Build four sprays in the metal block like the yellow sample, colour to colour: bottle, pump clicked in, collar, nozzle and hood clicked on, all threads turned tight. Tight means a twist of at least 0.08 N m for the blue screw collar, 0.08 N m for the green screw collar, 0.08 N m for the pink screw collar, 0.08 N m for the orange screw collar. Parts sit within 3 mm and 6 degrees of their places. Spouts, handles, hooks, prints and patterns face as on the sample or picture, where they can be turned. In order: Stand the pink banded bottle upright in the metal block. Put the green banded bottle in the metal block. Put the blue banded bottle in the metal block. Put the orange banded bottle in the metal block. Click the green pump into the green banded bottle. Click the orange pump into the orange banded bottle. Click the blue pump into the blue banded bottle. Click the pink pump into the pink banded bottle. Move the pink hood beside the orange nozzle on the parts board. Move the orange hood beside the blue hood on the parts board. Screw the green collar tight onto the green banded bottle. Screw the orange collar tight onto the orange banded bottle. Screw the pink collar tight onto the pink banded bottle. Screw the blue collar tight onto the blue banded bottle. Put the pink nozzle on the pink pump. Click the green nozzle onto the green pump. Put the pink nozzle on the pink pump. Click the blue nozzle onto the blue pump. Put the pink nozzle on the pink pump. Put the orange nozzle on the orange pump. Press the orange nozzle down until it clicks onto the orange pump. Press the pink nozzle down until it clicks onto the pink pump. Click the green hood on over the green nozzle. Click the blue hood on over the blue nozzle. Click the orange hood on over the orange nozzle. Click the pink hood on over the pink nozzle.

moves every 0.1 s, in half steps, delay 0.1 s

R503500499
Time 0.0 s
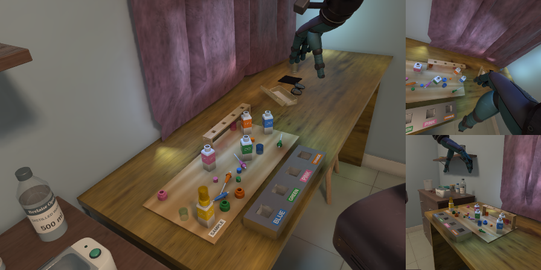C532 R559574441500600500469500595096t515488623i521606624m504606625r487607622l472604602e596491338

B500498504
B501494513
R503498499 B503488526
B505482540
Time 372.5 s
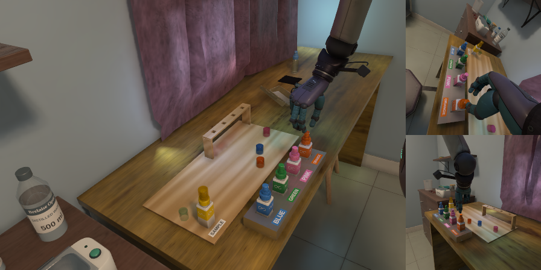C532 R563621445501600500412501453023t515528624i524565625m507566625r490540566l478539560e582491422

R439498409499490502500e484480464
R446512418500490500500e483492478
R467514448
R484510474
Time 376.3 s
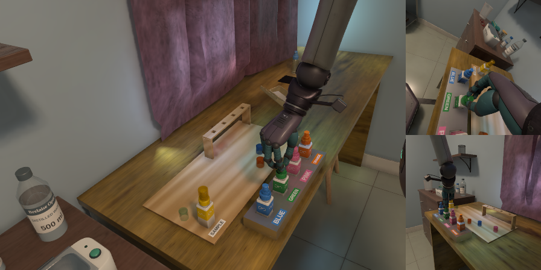C532 R539627411503600500416503446008t515533625i524554626m506556625r490540566l478539560e571490410

R503502499502502501500t501511496m500495498l501500497
R503502499502506501500t501511497i499494498m500494498r500500497
R504502501501512503500i499493498r500500497l501500497
R504502501499520504500t501511497
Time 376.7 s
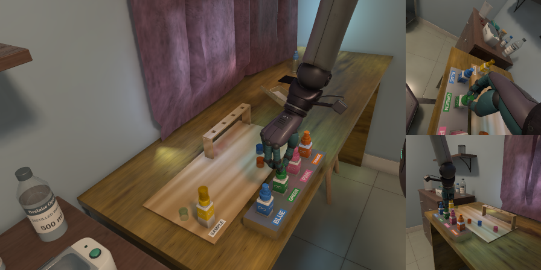C532 R539627411503600501415503448007t515534624i524556625m506556625r490540562l479539557e571490410

R504500501499524504500t501512496m500494497r500500497l500501498
R504502500499520504500t502514495i498493497m500493497l500500498
R503502499501514503500t502516495i498492497r500501497l500500498
Rm499492496l500501498
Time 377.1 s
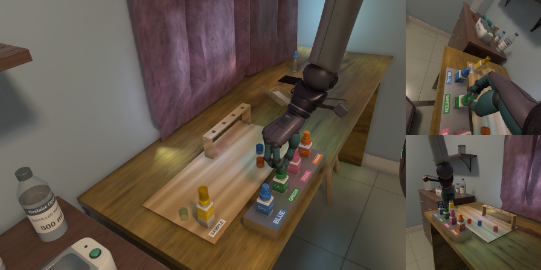C532 R539627411501600500409501459006t514534624i524555625m506556625r490540559l479539554e572489411

Rt501508498i499496499m500496498r500500499l500501499
Rt501500500i500501500m500499500r500499501l500500501
R502498501t500498500i500502500m500502500
R504492501t500496500i500504500m500504500
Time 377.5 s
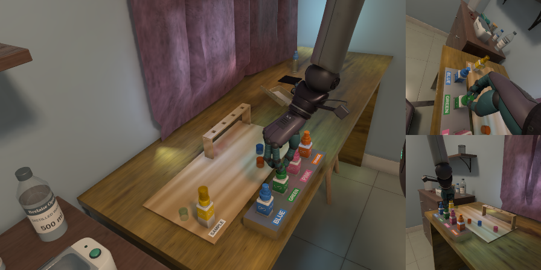C532 R539627411501600500408501461008t514533624i524555626m506557625r490540558l478540553e572489411

R504482501t500493500i500510500m500509500r500500502l500500502
R503470499t501493500i500511500m500509500
R503468499t501498500i500507500m500505500r500501504
R503476499i500502500r500500504l500500502
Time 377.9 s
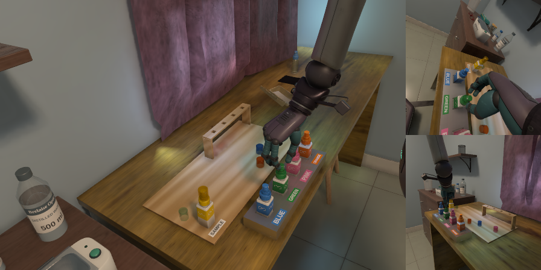C532 R539624411501600500408501461024t514526624i524565626m506565625r490540560l478540555e574487409

Rr500500504
hold
Rr500500502l501500502
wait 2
R494488489500496500500l500500502
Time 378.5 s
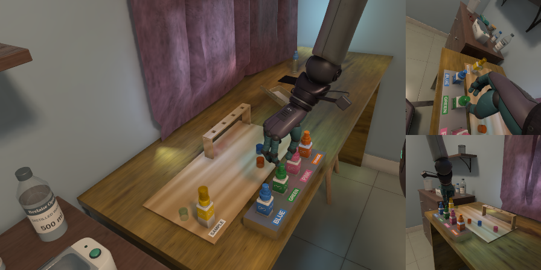C532 R539622411501600500408501461023t515528624i524566625m506566625r490540565l479539558e576485407

R482480474500490500500
R460476443499480502500
R443482417499472502500
R437500408500470500500
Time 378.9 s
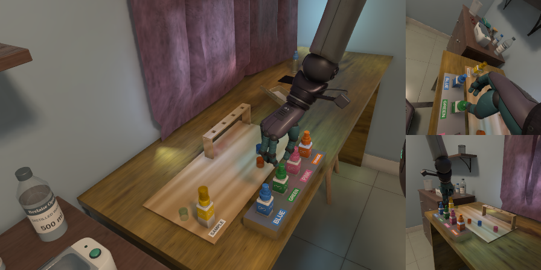C532 R536619407500600500410501456023t515528624i524566625m506566625r490540566l479539560e576483404

R444518420500474500500
R465522447500484500500
R484514474
R497504492499498502500
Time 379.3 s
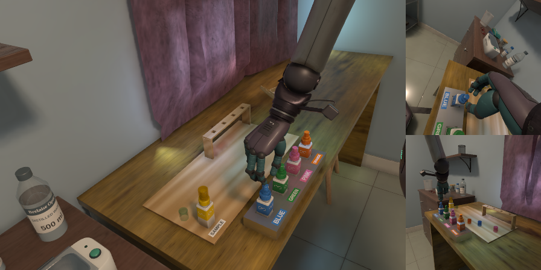C532 R526621393501600500418501442023t515528624i524566625m506566625r490540566l479539560e569485400

R503500499
hold
hold
hold
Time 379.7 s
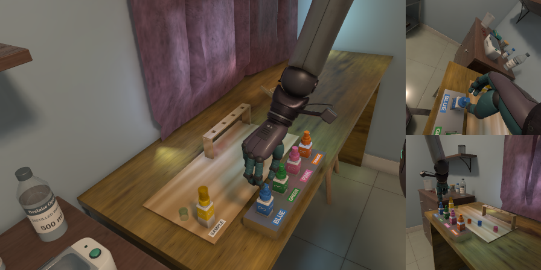C532 R525622392500600500419500442023t515528624i524566625m506566625r490540566l479539560e569486400

hold
R504500501
hold
R504498501
R504498501
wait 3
R502500501498500499500
R502502501497500497500
R501508503495500496500
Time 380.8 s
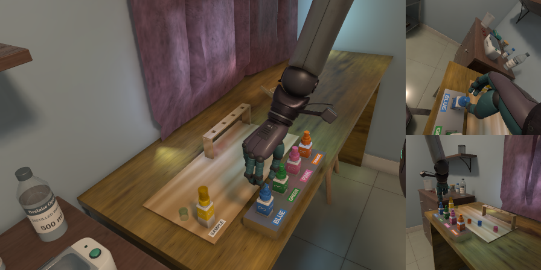C532 R526622393500600500419500442023t515528624i524566625m506566625r490540566l479539560e569486401

R501516503495500496500
R503522503
R504524501
R503518499
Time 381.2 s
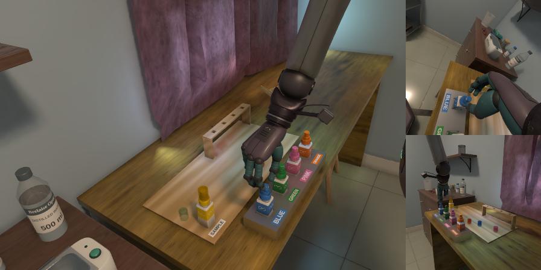C532 R526624393503600497419500442023t515528624i524566625m506566625r490540566l479539560e567488402

R503510499t500505500i500494500m500495500
hold
Ri500494500m500495500
Rt500504500i500494500m500495500
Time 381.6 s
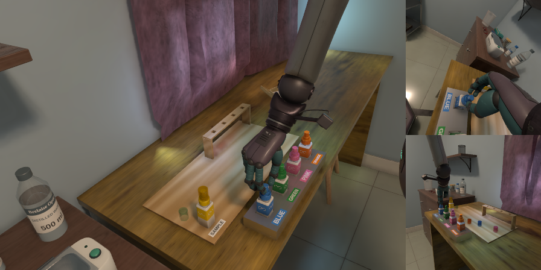C532 R526627393503600497419500442016t515531624i524562626m506562625r490540566l479539560e565490404

Rt500504500i500494500m500495500
Rt500504500i500494500m500495500
Rt500501499i499498499m500499499
Rt501508497i499497498m500497498l500500499
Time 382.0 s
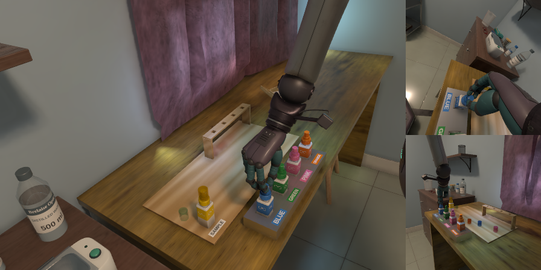C532 R526627393503600497419500442009t515533625i525556626m506558626r490540566l479539560e565490404

Rt501514495i498495497m500495497r500500497l500500497
Rt502517494i498493497m500493497l501500497
R502500501i498492497
R502502501500504500500t501515495r500500497l501501498
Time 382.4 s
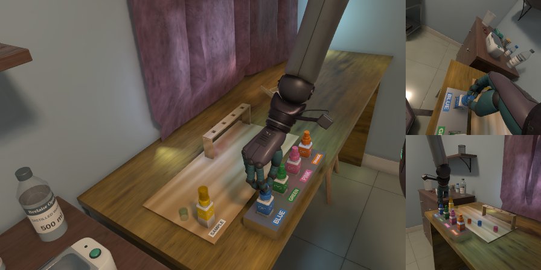C532 R526627393503600497419500442007t515535624i524556625m506558625r490540563l479539557e565490404

R502502501500508500500l500500498
R503500499502520501500r500500497l500500498
R503500499504534501500r500500497l500500498
R504500500506542502500
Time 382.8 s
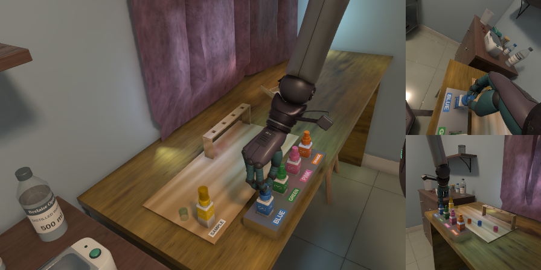C532 R526627393502600497416500446006t515536624i524556625m507558625r491540561l479540555e565490404

R504500500506538502500r500501497l500501498
R504500500506528502500
R503500499502518501500
Rt502507498i499497499m499496498
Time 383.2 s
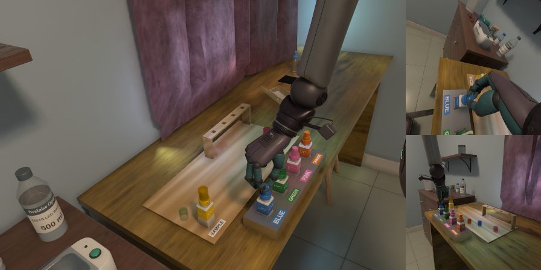C532 R526627393501600499406501465006t514536624i524555625m507558625r491541557l479541553e565489401

R502500501500502500500t501500500i500501500m500499500r500499501l500500501
R502496501t500498500i500502500m500502500
R502492501t500496500i500504500m501504500
R502482501t501494500i500509500m500507500r500500502l500500501
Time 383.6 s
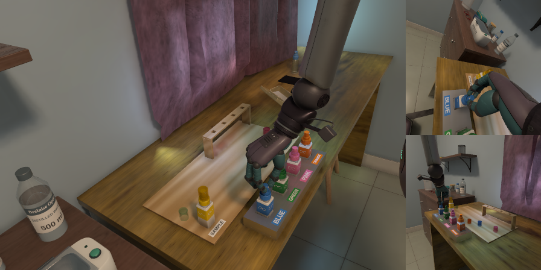C532 R526627393501600500405501469009t514534624i524557625m507559626r491540558l478541553e565489400

R502470501t501494500i500509500m500507500r500500502l501498503
R502468501t501497500i500506500m500504500r499501505
R504476500i500502500r499500504l500499503
Rm500499500
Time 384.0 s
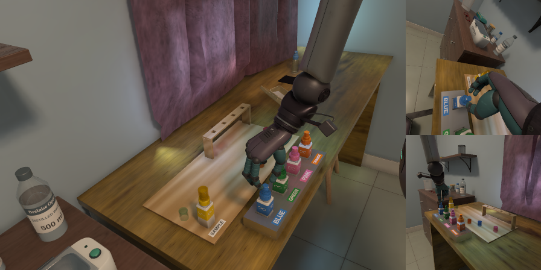C532 R526623393501600500405501468023t514528624i524566625m507566625r491540561l479539556e569486399

Ri500499500r500500502l500500502
R502498501r500500502
Rt500500501r500500502l500500502
Rr500500502l500500502
hold
